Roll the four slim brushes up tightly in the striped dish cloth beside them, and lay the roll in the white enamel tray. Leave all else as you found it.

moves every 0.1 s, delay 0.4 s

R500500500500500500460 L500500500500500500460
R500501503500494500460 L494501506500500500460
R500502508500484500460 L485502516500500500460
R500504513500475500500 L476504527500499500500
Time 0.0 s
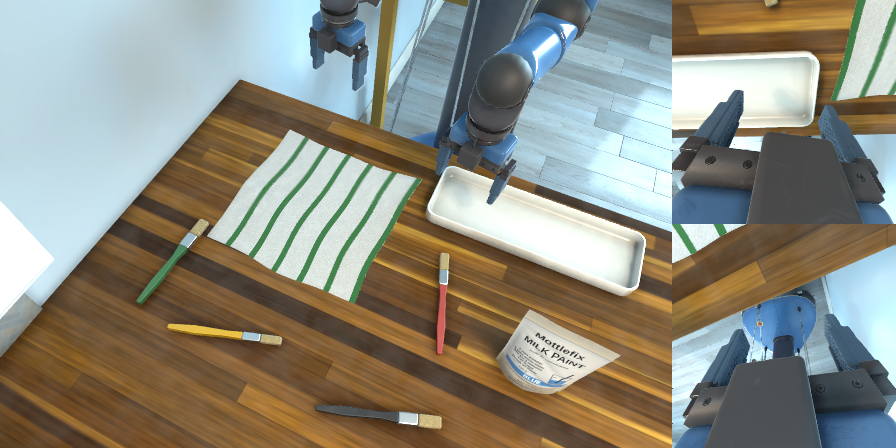C557 R503678459500600500422500562094e530643530 L560678388500600500422500562094e603639453

R499505516500470500500 L468506535500499500460
R499506517500468500460 L464507540500499500467
R499506516500467500466 L462507541
R500505516500466500500 L463507540
R500505516500466500500 L463507540501499500500
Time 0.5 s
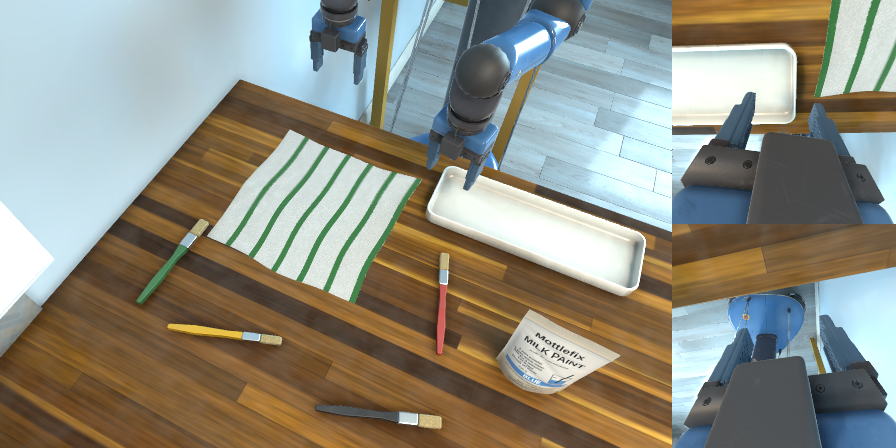C557 R503680463500600500407500538076e531644533 L552680397500600500421500562060e602639456

R500506516500467500500 L463507539
R500506516500467500500 L463507539500499501500
R499505516500467500500 L467505535500499501500
R499505516500467500500 L474504528
R500505515500469501500 L484503517
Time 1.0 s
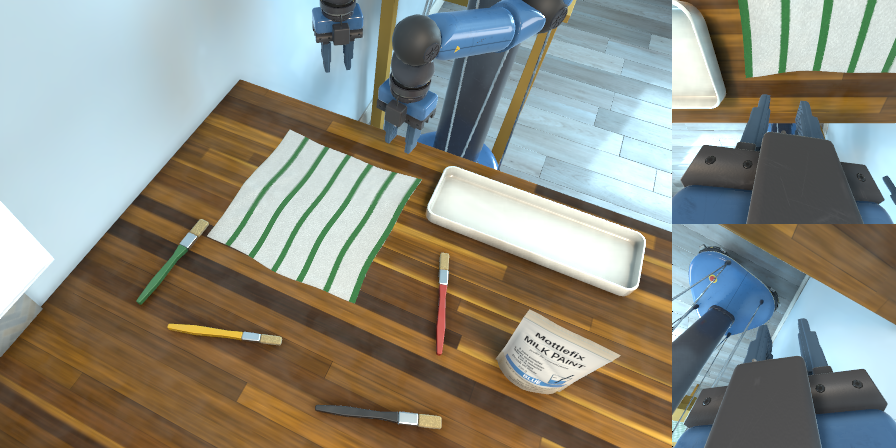C557 R502682471500600500402500481034e534645541 L533684417501600500420501561034e596640463

R500505512500474501500 L494501506
R500503508500483500500
R501501503500493500500
hold
R500500500
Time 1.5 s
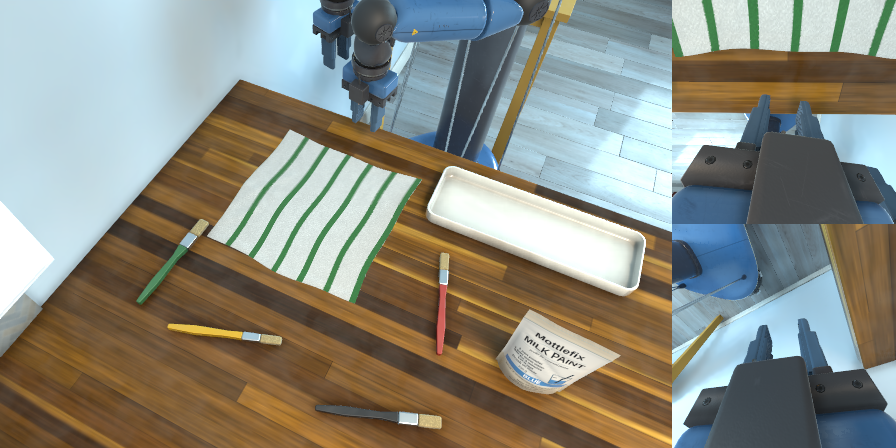C557 R502686481500600500435500424034e538646549 L517687434500600500420501560034e589638467

hold
B501500501
B504500504
B509501508
B513502511
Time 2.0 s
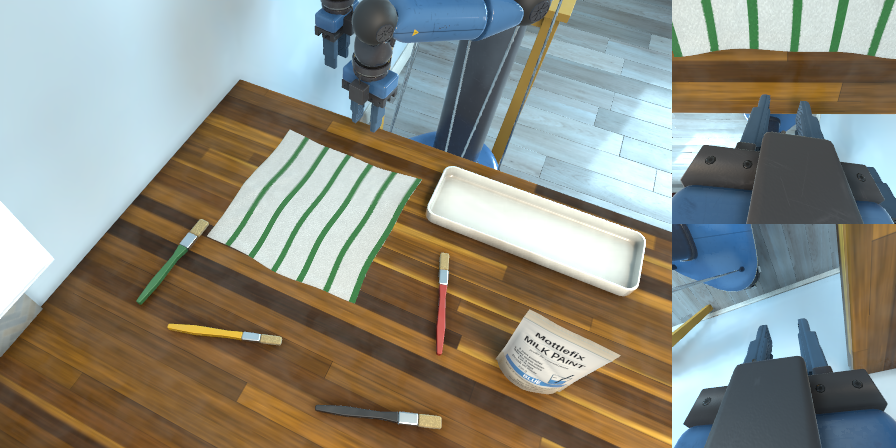C557 R502687482500600500444500417034e539646551 L517687434500600500420500560034e589638467

B517503515
B520503519
B524503522
B527504524
L500499500500499500500 B530505527
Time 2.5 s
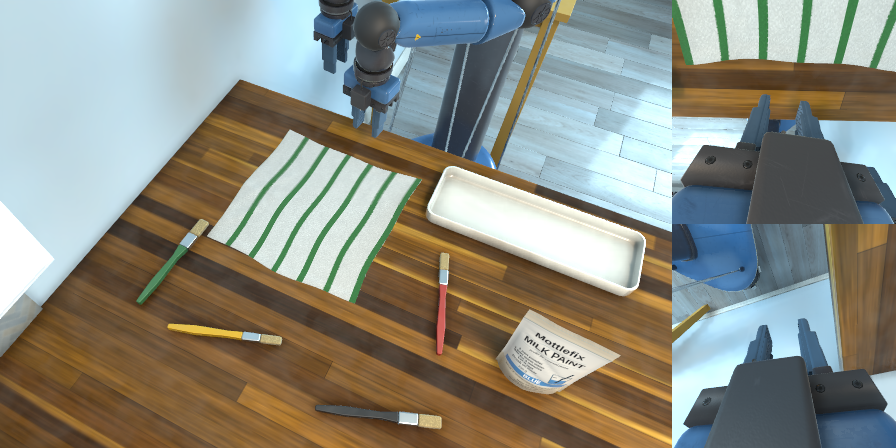C557 R501686476500600499446499416034e537646547 L518686428500600500418500557034e589638464

B532505529
L500500499 B534505531
B535505532
B537505534
L500500500 B538506534
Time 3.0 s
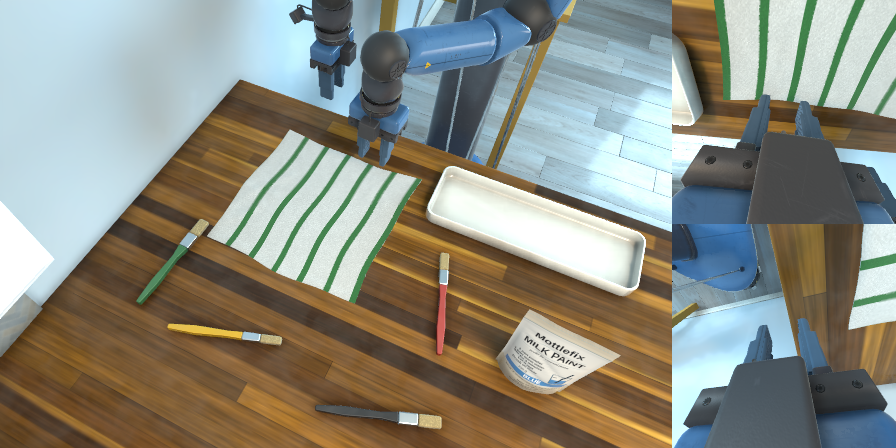C557 R500686455500600499454499411034e529646530 L521686408500600500413500549034e588638451

B537506534
B536506534
B536505533
B535505531
B533505529
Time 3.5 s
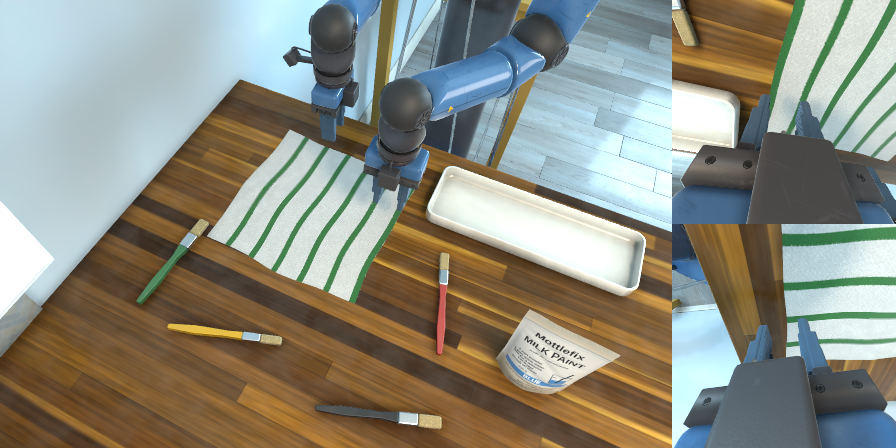C557 R500687425500600500466500406034e520646504 L527686382500600500407500537034e588638434

B530505528
B528504526
B525503523
B521503519
B517503516
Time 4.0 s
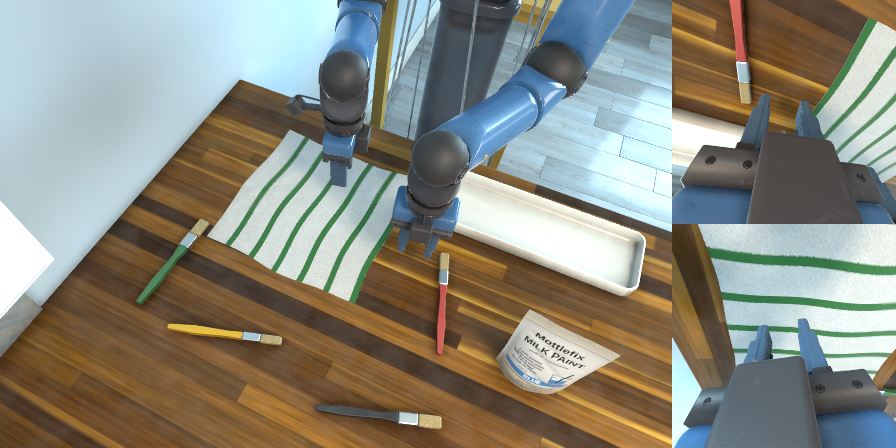C557 R505687397500600500477500403034e515646477 L537687358500600500403500526034e591638416

B514502512
B510501509
B505500505
hold
hold
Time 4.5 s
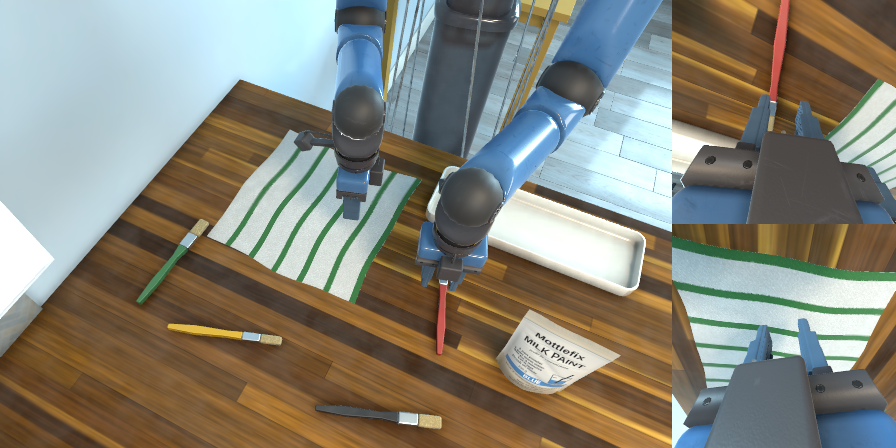C557 R509687381500600500484500401034e513646460 L544687344500600500402500519034e594638405

hold
hold
hold
hold
R490500490 L502510498
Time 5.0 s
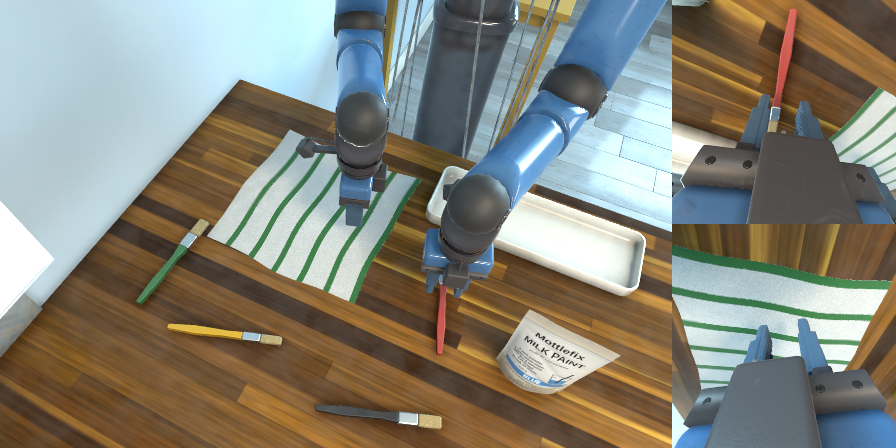C557 R510687378500600500486500401034e513646456 L545686341500600500401500517034e595638403

R479500480 L504520497
R470499471 L504523498500499500500
R464499465 L502522498
R461499462 L501517499
R460500461 L500510499
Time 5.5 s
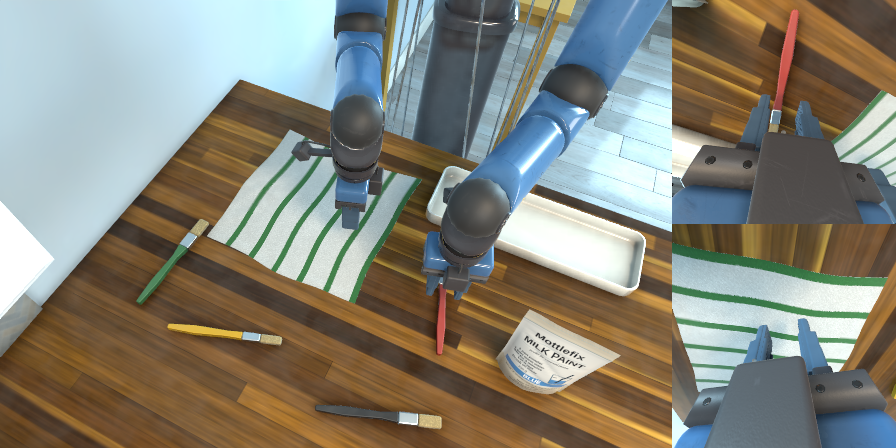C557 R509687376500600500486500401034e513646454 L546688341500600500401500517034e595638403

R460499461500499501500 L500507500
R459499461 L500506501
R460499461 L500504501
R460499461
R460499461
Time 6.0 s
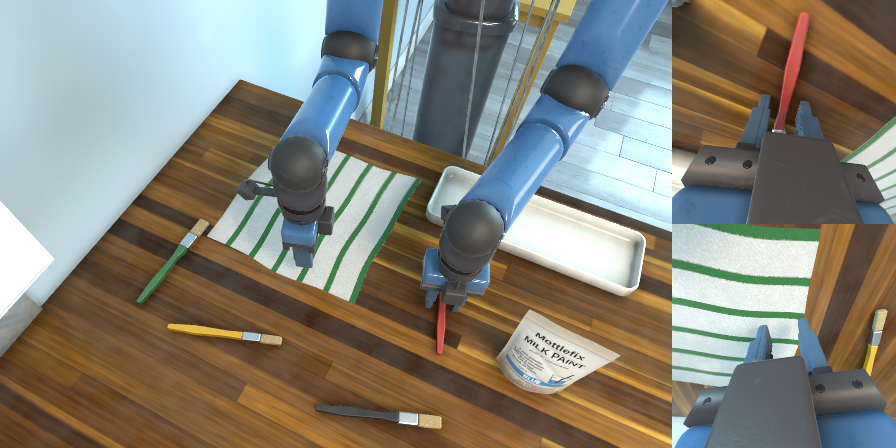C557 R487687355501600500486500401034e507643434 L547699340500600500401500516034e596638403

R462499462
R469499468
R477499476
R487500487499499500500
hold
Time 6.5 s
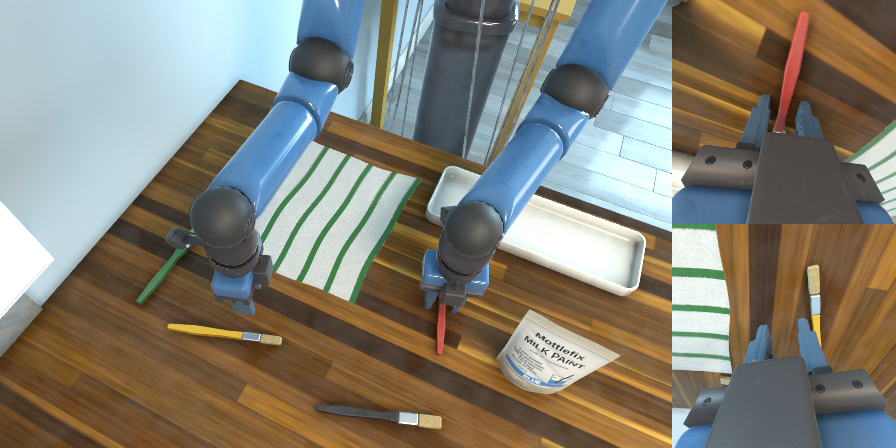C557 R465686334500600501487501401034e495632410 L547700340500600500401500516034e596638403

hold
hold
L500503501500500500466
hold
R500500500
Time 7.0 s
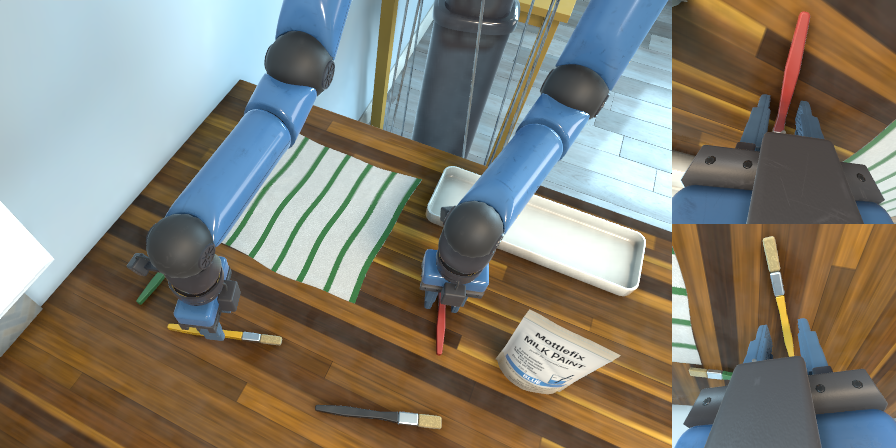C557 R456686326500600500488500401034e488622398 L547700340500600500401500516034e596638403

hold
hold
hold
R500502499 L501501500
R501510499500501500500 L501490500
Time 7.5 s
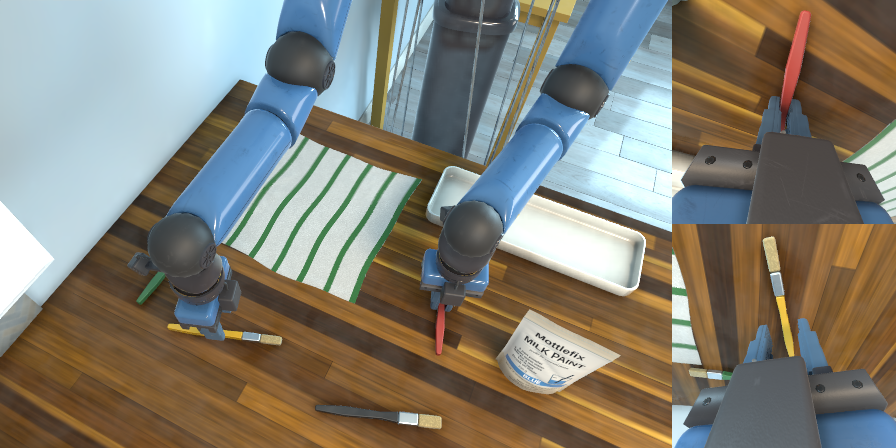C557 R456686326500600500488500401034e488623399 L547700340500600500401500516012e596638403

R502517500 L500476501500501500500
R501520500500501500500 L498468506500507500500
R500518500 L496470514500514499500
R500513500 L493480524501524499500
R500508500 L491491531501533500500
R500507500 L490498534500536500500
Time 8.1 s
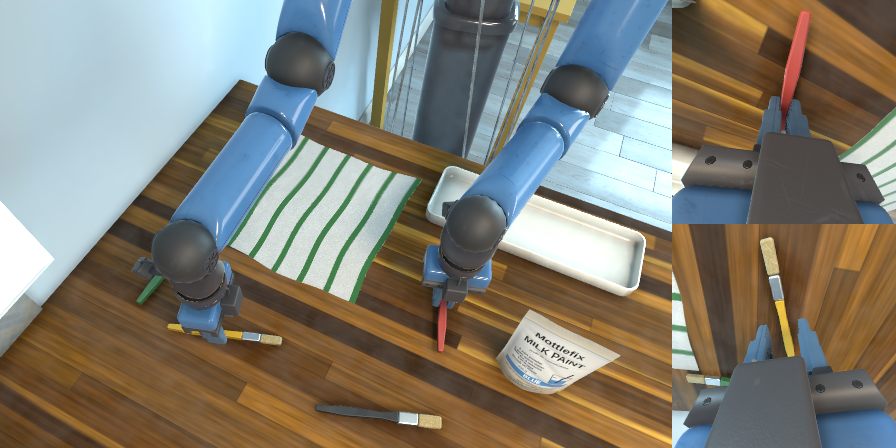C557 R457691325500600500487500401034e488622398 L547695340500600500401500517012e596639404

R500506501 L490500534500536500500
R501504501 L490500534501536500500
L490500534501536500500
L490500534500537500500
L490500533500536500500
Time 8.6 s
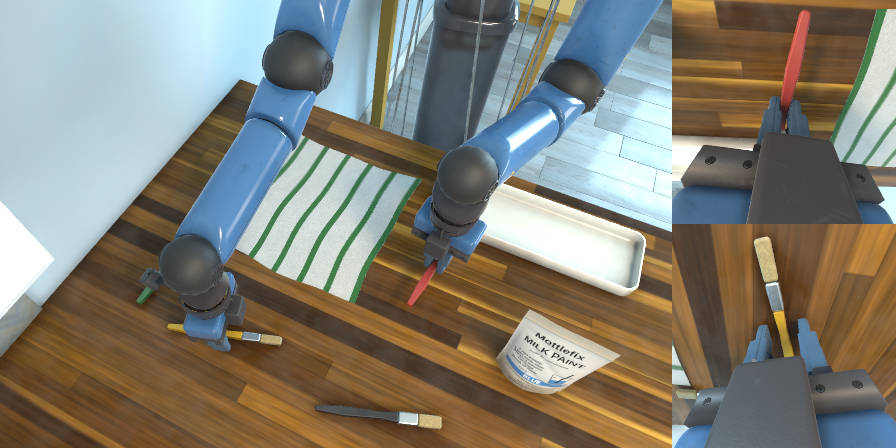C557 R457698325500600500486500401034e487621397 L543686354500600499421500562012e597641410

L491500529501531500500
L493500523501525500500
L496500514500514500500
hold
hold
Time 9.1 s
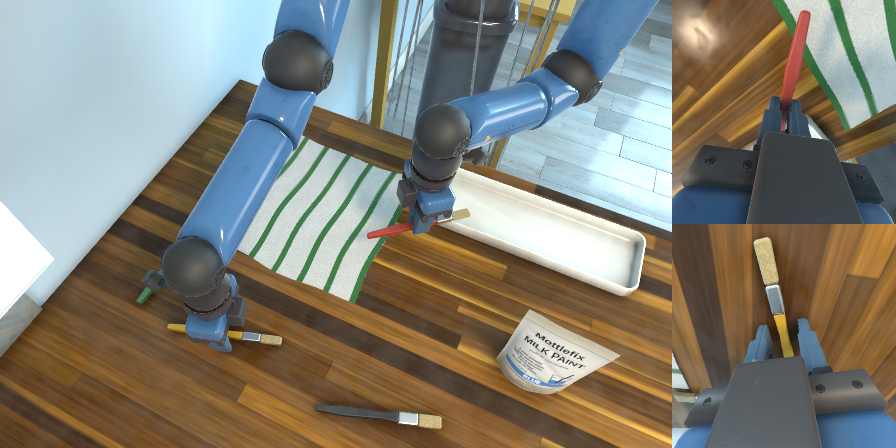C557 R457699325500600500486500401034e488621397 L537686372500600499480501598012e600643419

L500500499501500500500
hold
hold
R500499500500500500466
hold
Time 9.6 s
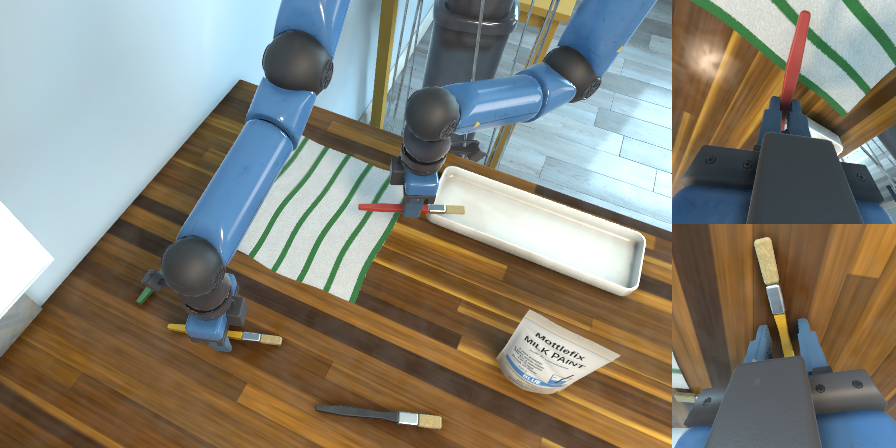C557 R457699325500600500486500401034e488621397 L535686379500600500503500600012e601644421

hold
hold
hold
hold
hold
hold
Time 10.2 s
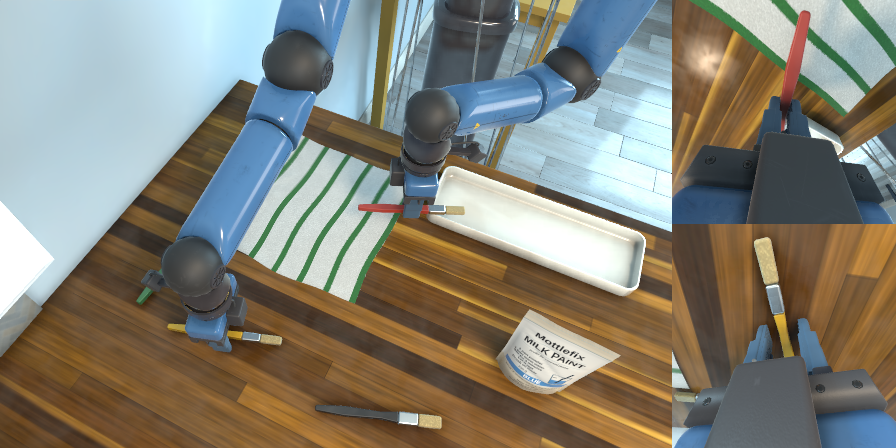C557 R457699325500600500486500401030e487621397 L535686379500600500503500600012e601643421

R500498500 L502500501
R500487500 L512500505
R502474502 L524499509
R512469509 L537499513
R525472517500499500500 L546500516
R539484526501498500500 L549500518
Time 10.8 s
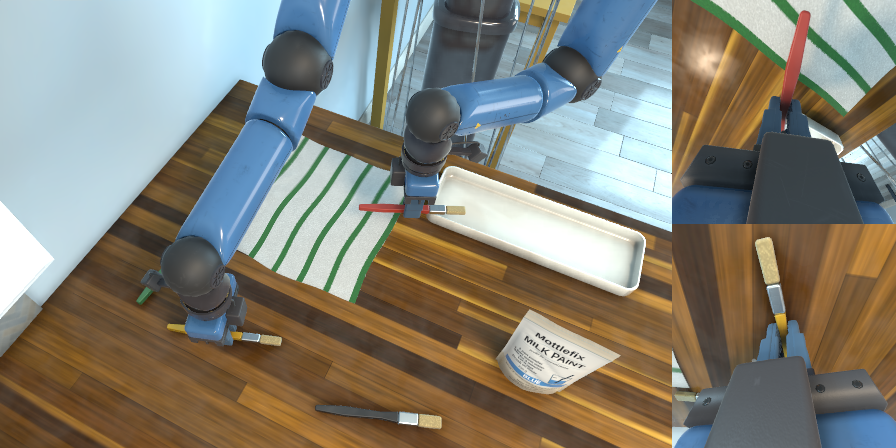C557 R457698325500600500486500401012e488621397 L536686379500600500503500600012e601644421

R547495532501498500500 L550500519
R550500534 L549500518
R550501534500498500500 L546500516
R550501534 L537500513
R550501534501498499500 L527500510
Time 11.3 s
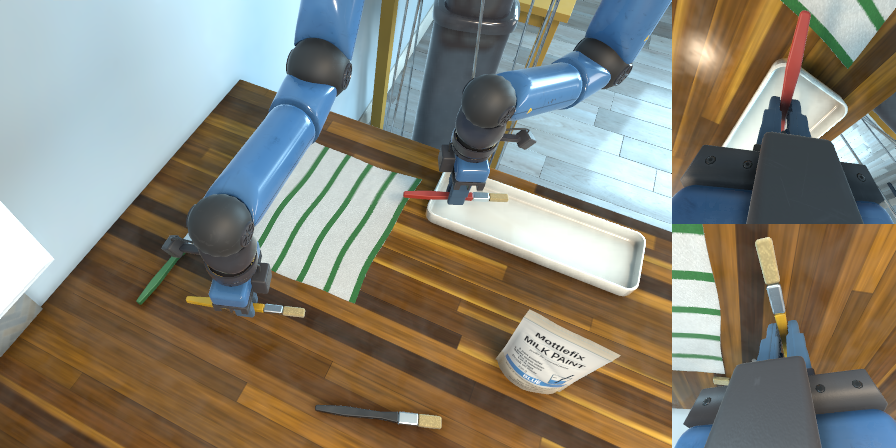C557 R469685334500600500488500401012e495631407 L559685387500600500503500600012e618646432

R550501534501498499500 L515500506
R551501534501498499500
R550501534501498499500
R550501534501498499500
R550501534500498499500
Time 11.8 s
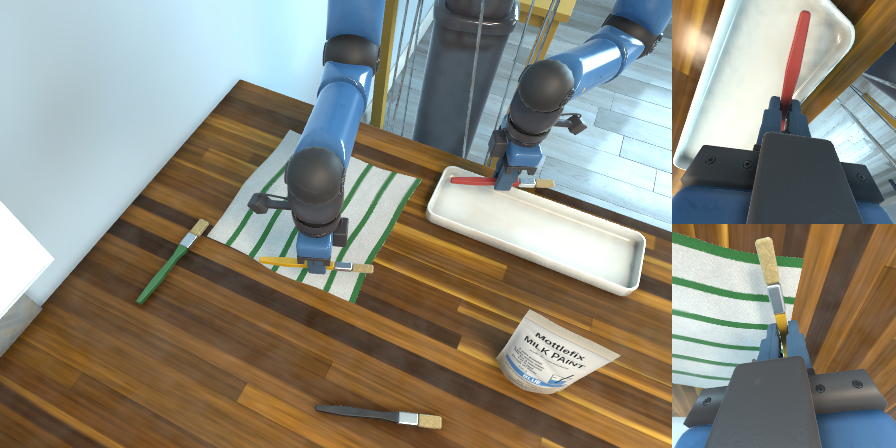C557 R497685353499600499492499400012e508642428 L579685395500600500503500600012e635643448

R549501533500498499500
R541500528
R531500521501499500500
R517501511
R505501503
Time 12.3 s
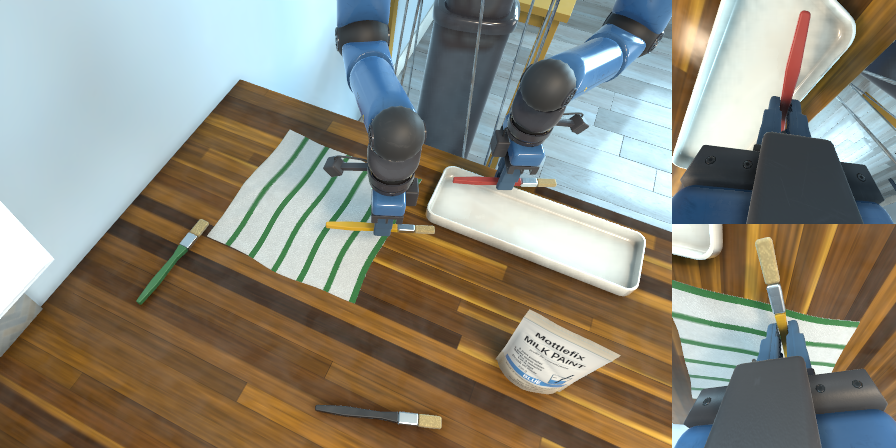C557 R524686371500600499495499400012e513645447 L579685395500600500503500600012e636642449

R501500500500500499500
R500500500
B500500499
B500499492
B501499478
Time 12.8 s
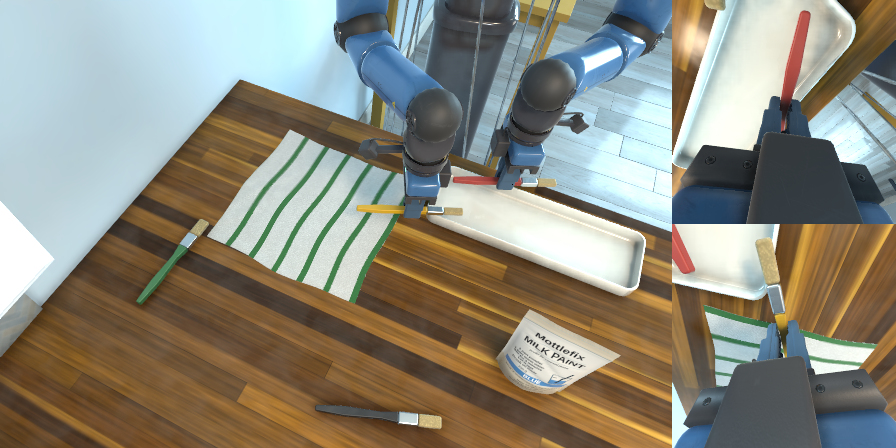C557 R535686379500600500497500400012e513646453 L579685395500600500503500600012e636642449

B501498463
B502497450
B502496440
B502495433
B502495432
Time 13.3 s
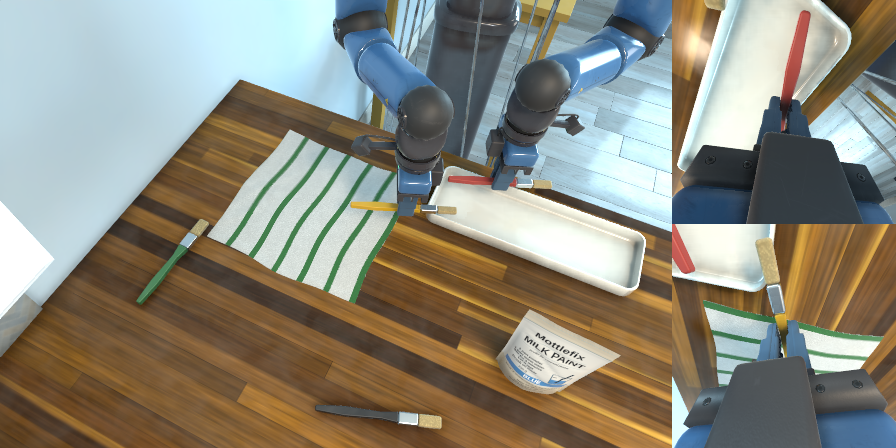C557 R531685380500600500492500400012e512646455 L576685394500600500508500600012e635642446

B502496434
B502497440
B502497449
B501498462
B500498477
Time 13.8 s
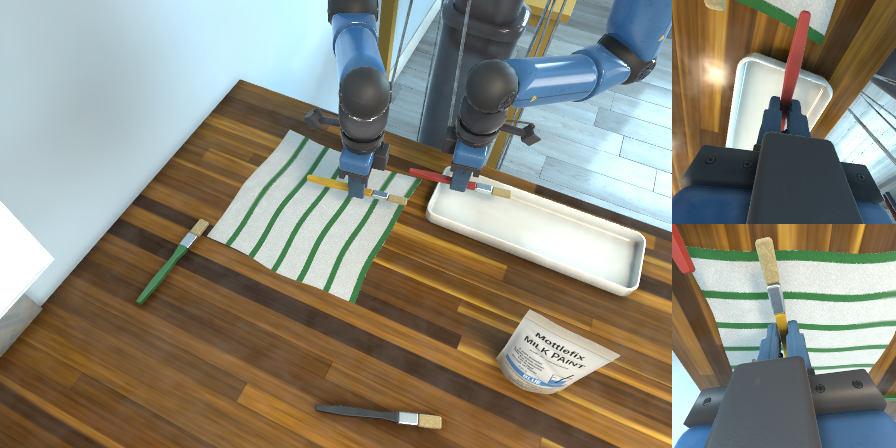C557 R510686391500600500468500405012e510646468 L556685394501600500532500595012e627642431

hold
hold
hold
hold
hold
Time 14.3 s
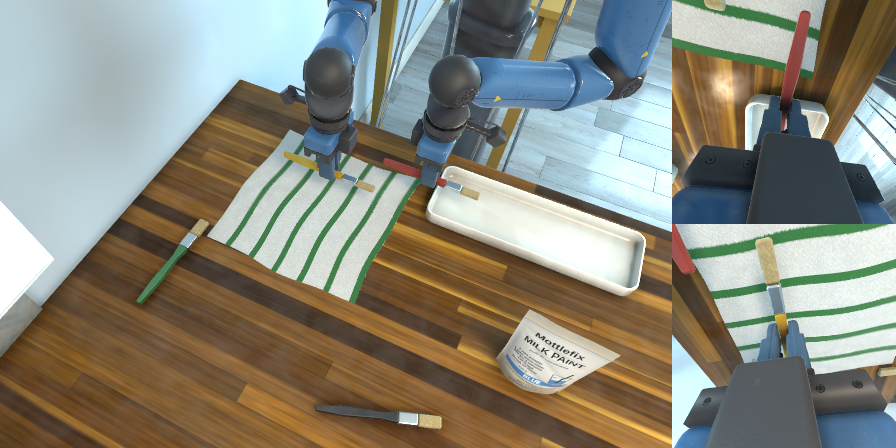C557 R499686400500600500455500411012e510646477 L545686396501600500545500589012e619642422

hold
hold
R499509501
R498519502500501500500
R498522502
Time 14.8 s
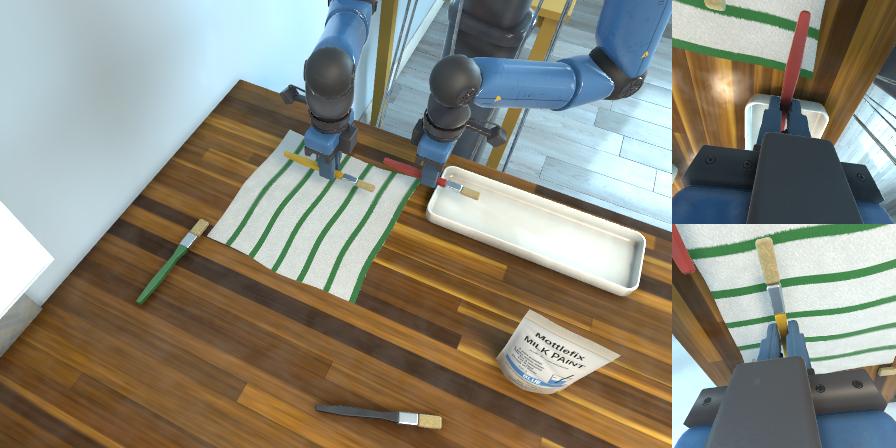C557 R499686401500600500455500411012e510646478 L546685396500600500545500589012e619642422

R499520500
R500515500
R500509500
R500506500
R500506500
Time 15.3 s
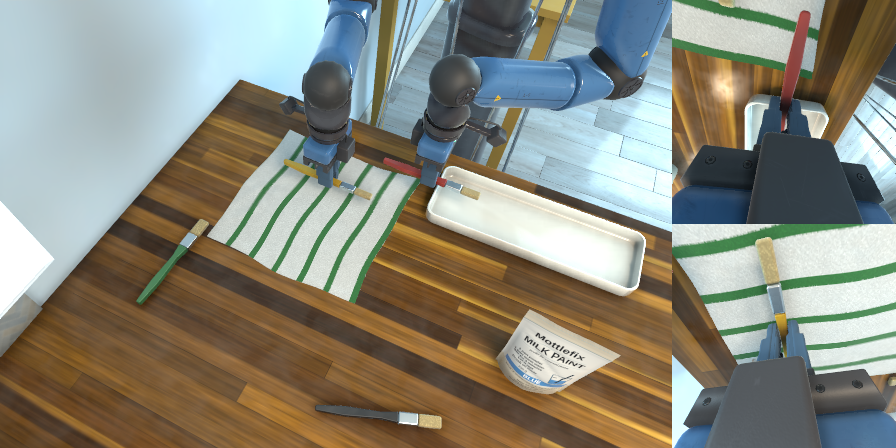C557 R498693401500600500454500411012e510646479 L545685396500600500545500589012e619642422

hold
R500501500
hold
hold
R500500500500500500510
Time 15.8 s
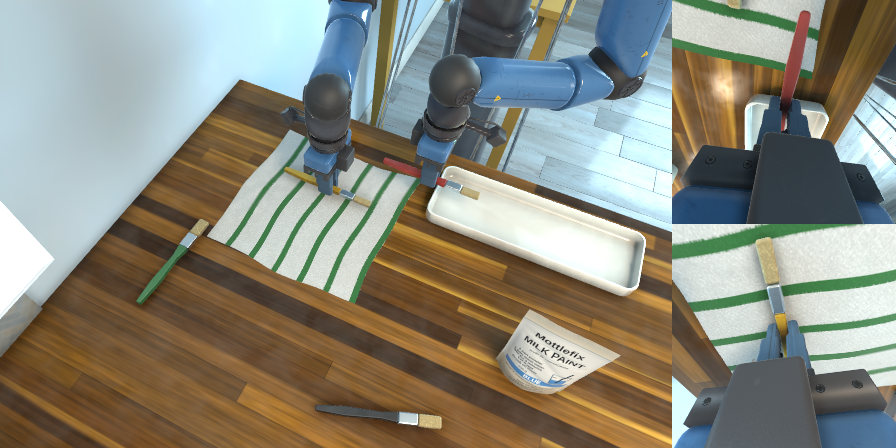C557 R498698401500600500454500411012e510646480 L545685396500600500545500589012e619642422

R500500500500500500505
hold
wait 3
R500498500
R500492500
R500486500
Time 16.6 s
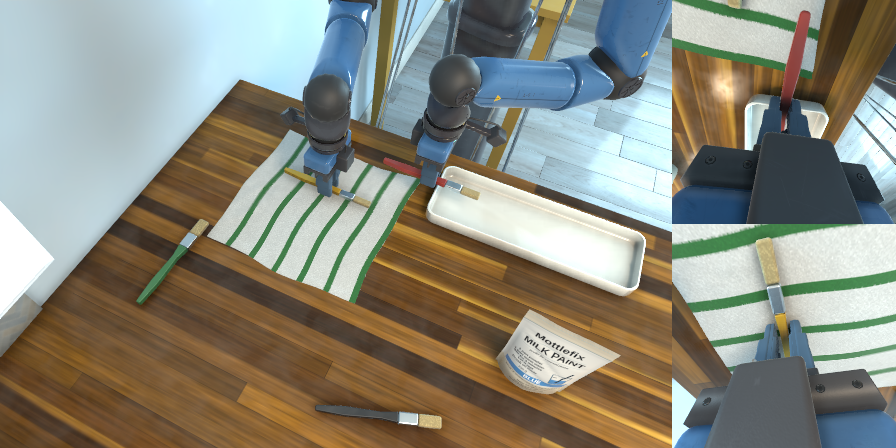C557 R498699401500600500454500411017e510646480 L545685396500600500545500589012e619642422

R500483500
R499482500500501500500 L498500500
R494480496500505500500 L487500500
R485479490500510500500 L473499499
R468487481501520500500 L459499498
R454496472501530500500 L448500498
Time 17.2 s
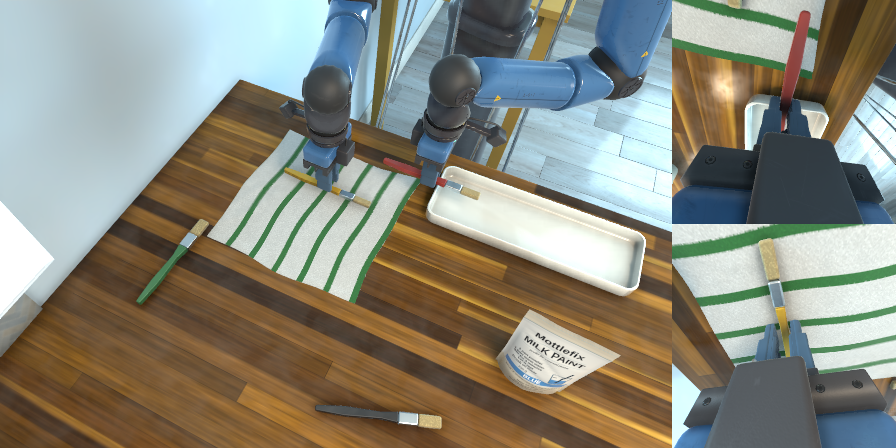C557 R498693401500600500454500411017e510646479 L545685396500600500545500589012e619642422

R448500469500535500500 L444500498
R447500468500536500500 L444499498
R447500468500535500500 L444499499500501501500
R448499469500535501500 L447500499
R449499469500536501500 L457506500
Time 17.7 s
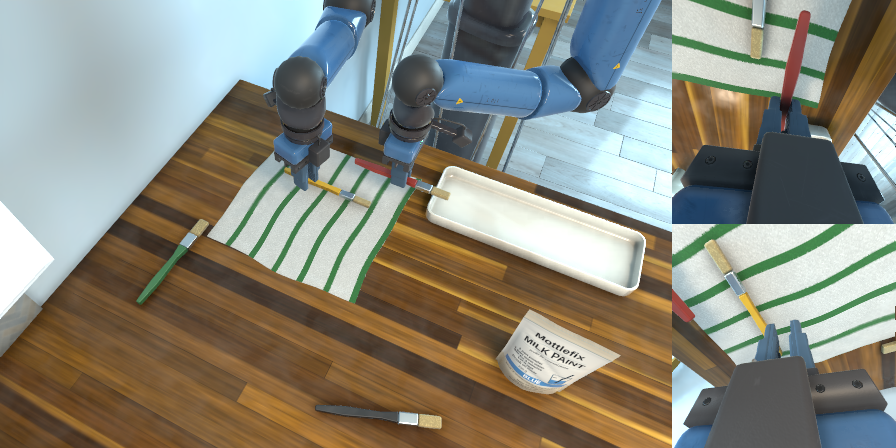C557 R485685393500600500429500429017e507645467 L529686396501600500545500589012e603645416

R448499468499536501500 L468513500
R448500468499535501500 L482520499
R450500469500534501500 L494523499
R459499474500529501500 L500519500
R470498480499522501500 L502512500
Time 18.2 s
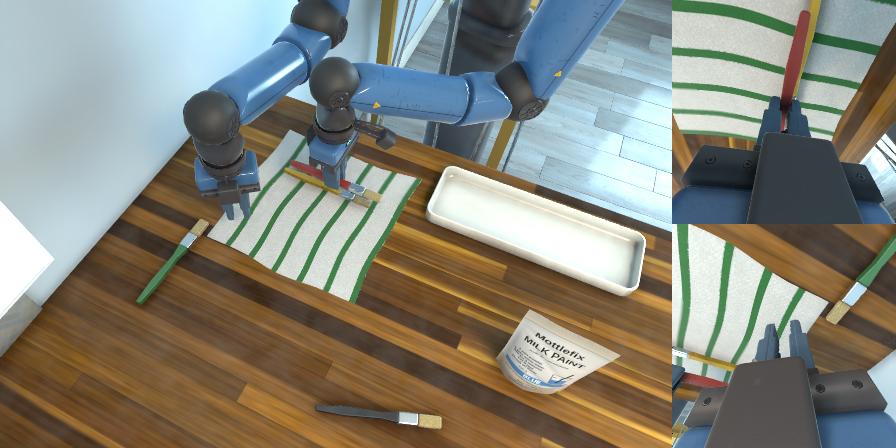C557 R456686375501600501401501490017e492637445 L499687395501600500546500589012e576643410

R483499489499512501500 L502508501
L501507501
hold
hold
hold
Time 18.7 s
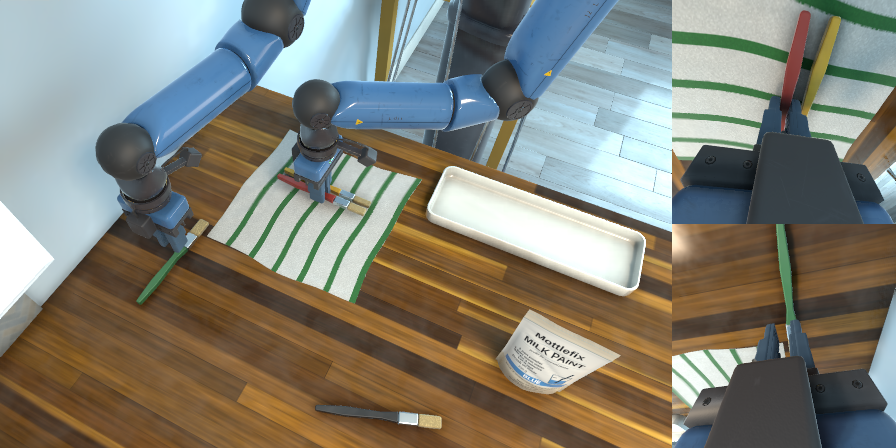C557 R431686361501600500411500546017e475621427 L494697395500600500546500589012e573643409

hold
hold
R500500500500500500517 L500500500500500500510
L500500500500500500505
hold
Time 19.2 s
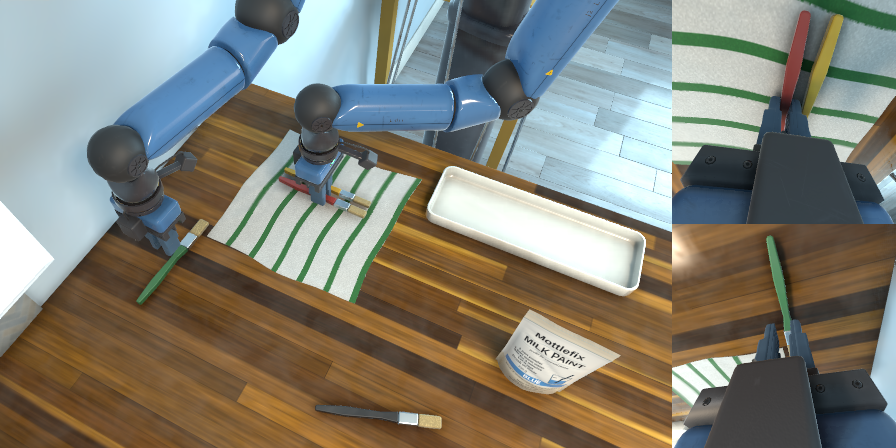C557 R430685360500600500413500549017e474620426 L495699395500600500546500589012e573643410

hold
hold
hold
R500501500 L501499500
R499509501 L501493501
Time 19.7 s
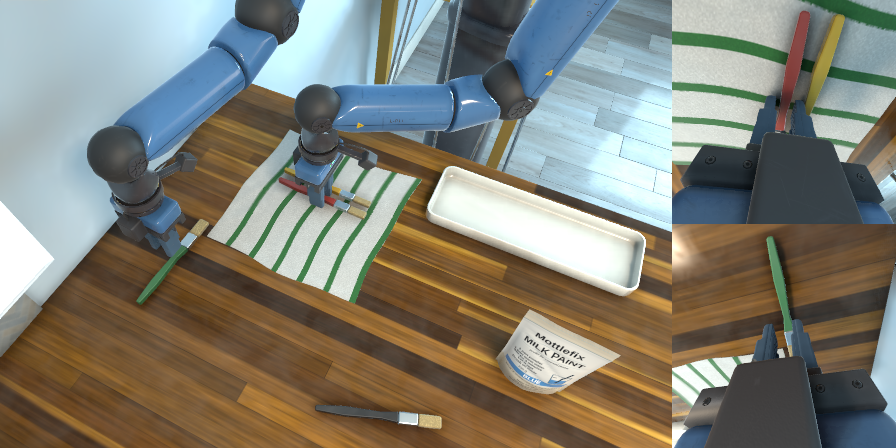C557 R430686360500600500413500549028e474620426 L495699395500600500546500589019e573643410

R498518502 L500486501
R498522502500499500500 L500483500
R499521501 L500483499
R499515500 L501479494
R500509500 L503477485500499500500
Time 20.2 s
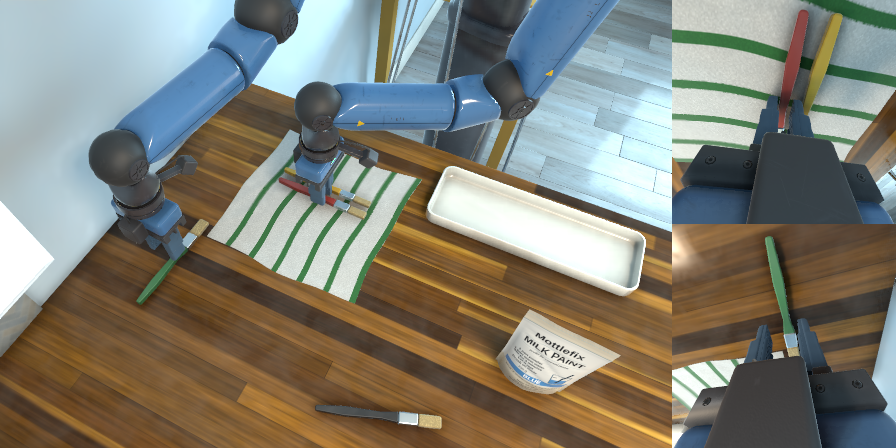C557 R430689360500600500413500549034e474619426 L495697395500600500546500589017e573643410

R500507500 L508485467500496500500
R501507500 L511495451500495500500
L512500443500494500500
R500501500 L513500441500494500500
L513500441500494500500
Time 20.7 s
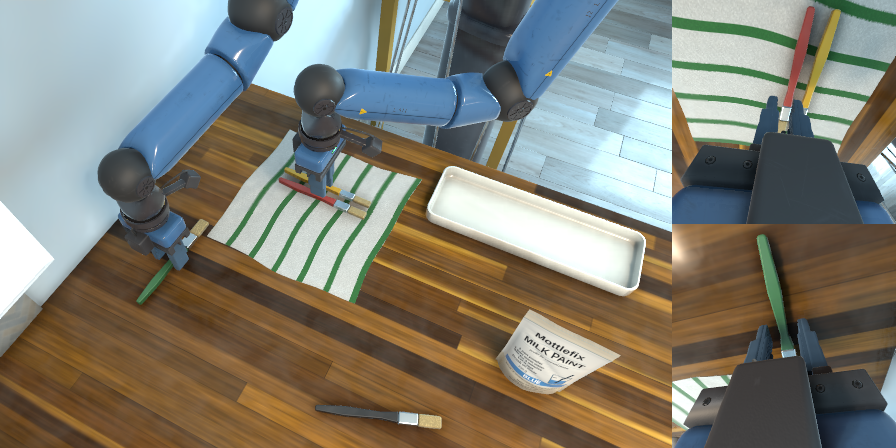C557 R429697360500600500412500548034e472617424 L496686390500600500545500589017e572642409

L513500441499494500500
L513500442499494499500
L513500442499494499500
L513500441499494500500
L514499441499494500500
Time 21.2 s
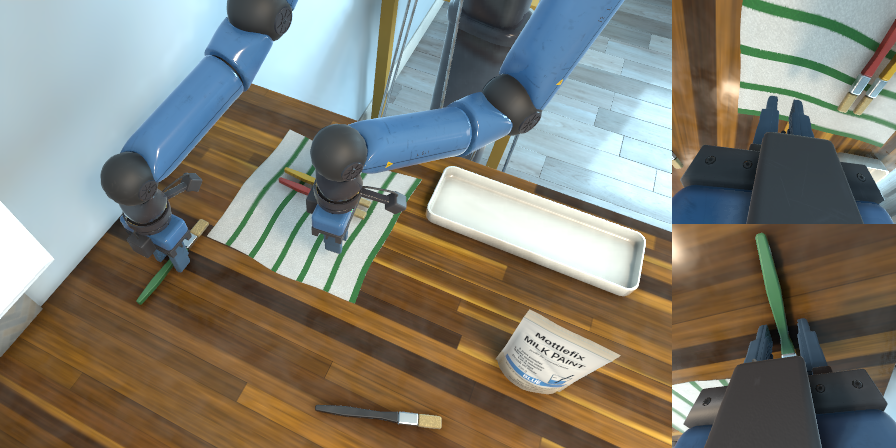C557 R429699360500600500412500548034e472616423 L503686358499600501534499594017e571641400

L513499440499494500500
L513500441499494500500
L513500442499494500500
L512499444499494500500
L510499452499495500500
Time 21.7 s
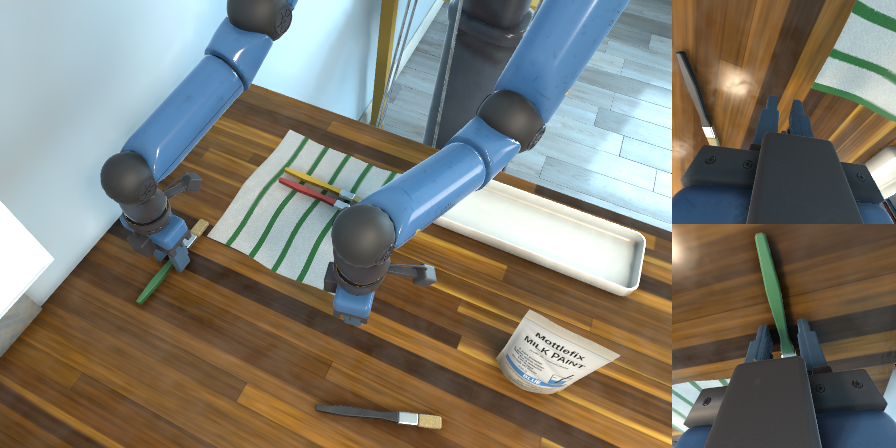C557 R429699360500600500412500548034e472616423 L510686326500600501523499597017e566636384

L508499464500497500500
L504499481
L501499495499499500500
hold
hold
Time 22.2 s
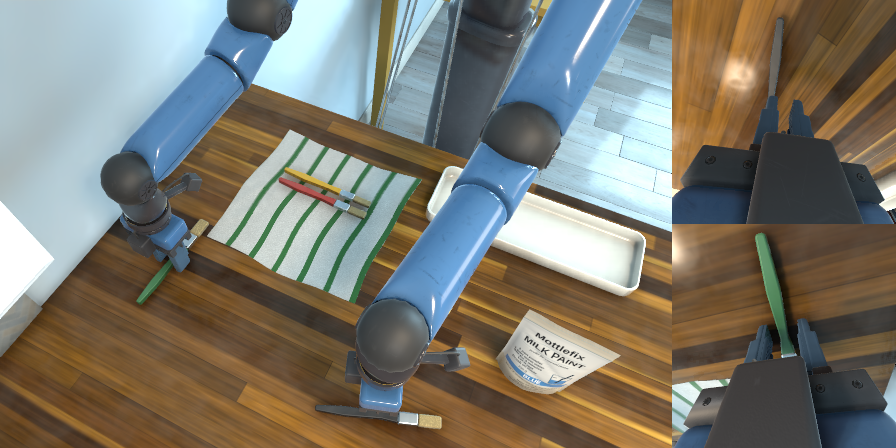C557 R429699360500600500412500548034e472616423 L517686296500600501513499599017e561623364

hold
hold
R500500499500500500466 L500500499500500500517
hold
L500499500
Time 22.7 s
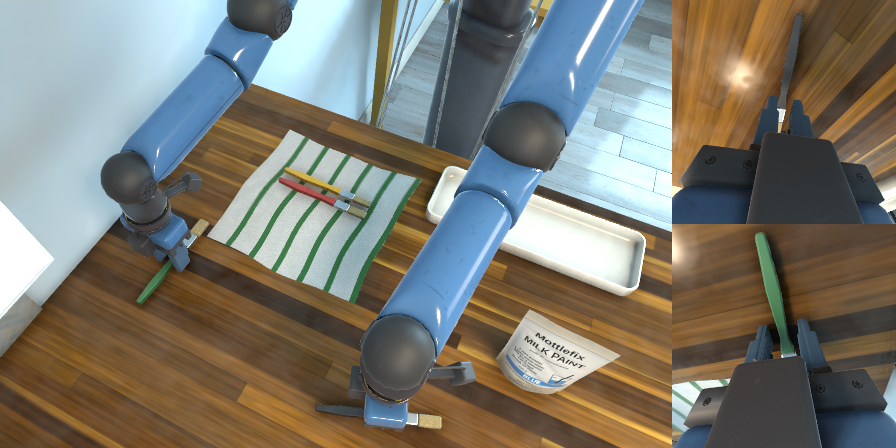C557 R429699360500600500412500548034e472616423 L517686294500600500512500599017e561619360

hold
hold
hold
hold
hold
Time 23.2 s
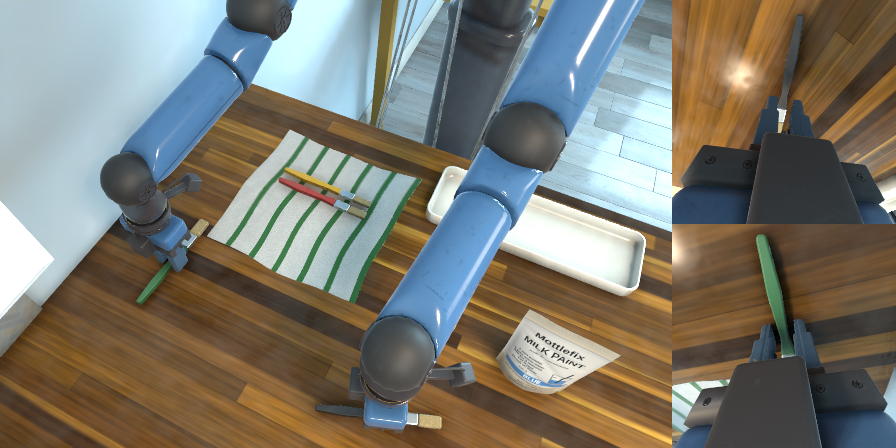C557 R429699360500600500412500548018e472616423 L517686293500600500512500599024e561619360

R500492500 L500505501
R500478500 L501515501
R507470504500496500500 L501521501
R519471511500488500500 L501521501
R533480520501479500500 L501517501
R546491528501470500500 L501511501
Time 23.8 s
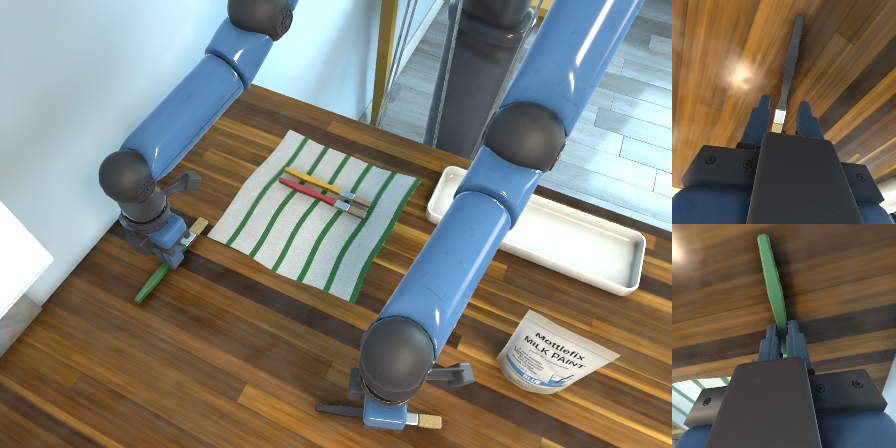C557 R429696360500600500412500548012e472617424 L517688294500600500512500599034e561619360

R553498532501465499500 L500507500
R555500533501464499500 L500506500
R555500533500464499500 L500505500
R554501533500464500500
R554501532501464500500
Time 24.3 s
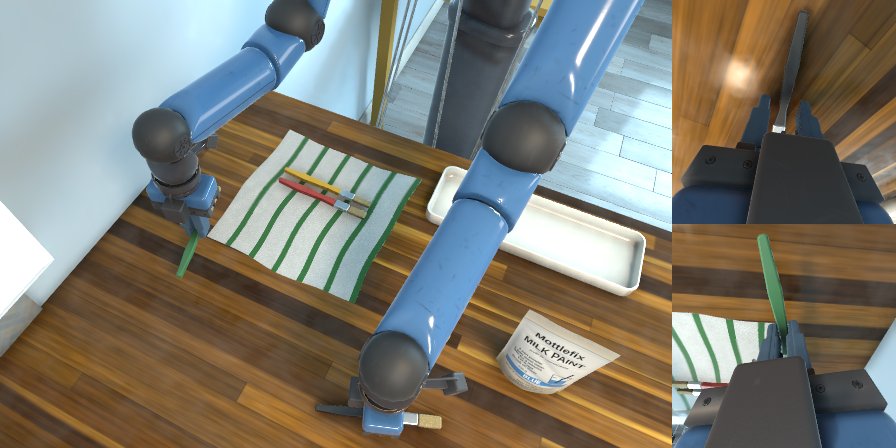C557 R445685370499600500401499513012e484631436 L517697294500600500512500599034e560617358

R555501532501463499500
R554501532501464499500
R552501532501465499500
R544506526500471499500
R530516518500480499500
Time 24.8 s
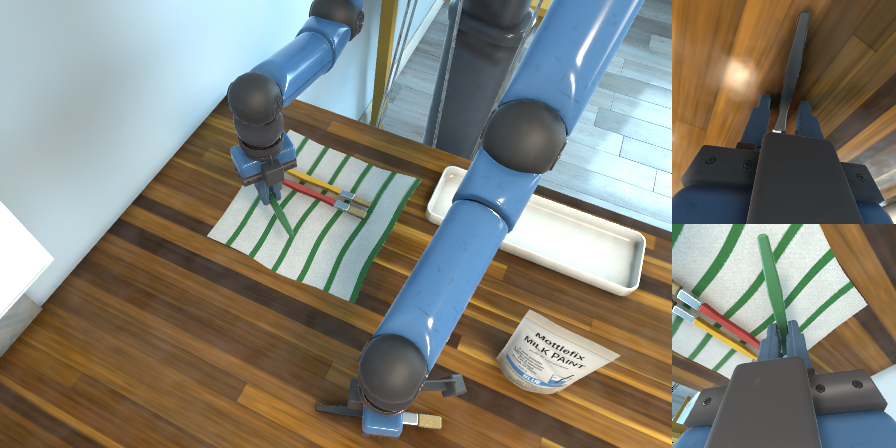C557 R475685387499600500415499447012e502643458 L517699294500600500512500599034e559616357

R516520510500489500500
R506517503500495500500
R501512500
R500509500
R500507500
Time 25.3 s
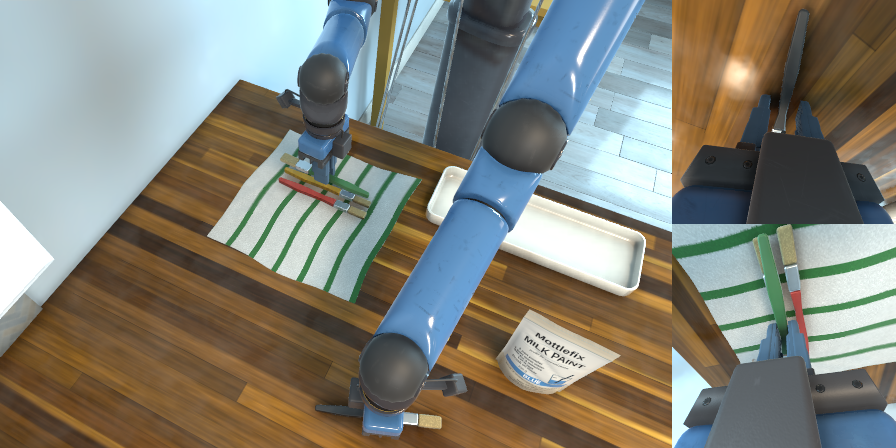C557 R497690401500600500452500412012e510646477 L518699294500600500512500599034e559616357

hold
hold
hold
hold
R500500500500500500510 L500500500500500500466
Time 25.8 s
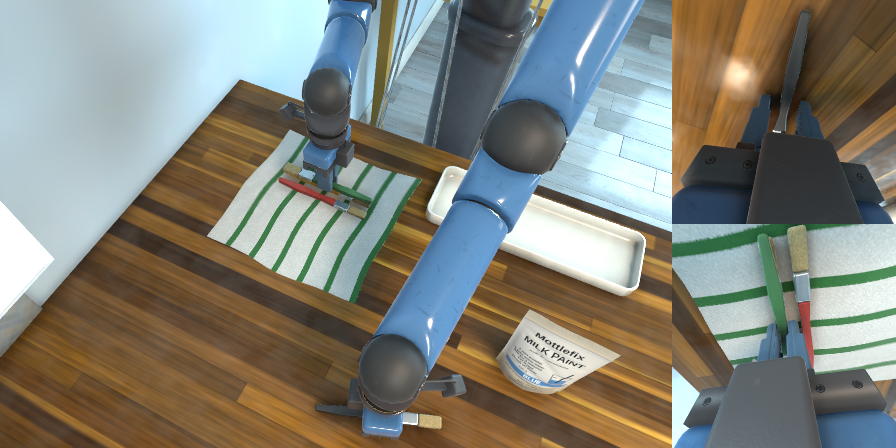C557 R498696401500600500454500411012e510646480 L517699294500600500512500599034e559616358

R500500500500500500505
hold
hold
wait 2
R500496500 L500492500
R500490500 L500479500
